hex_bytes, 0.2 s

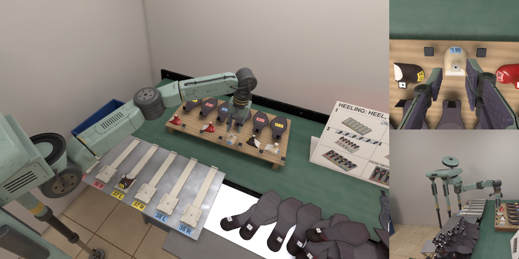R 201 639 662, 0 100 0, -92 0 39, 32. Base. Camera 783, 2 70 71, 100 -3 0

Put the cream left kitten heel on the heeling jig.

7E88188D27FF80180EBB0800800800
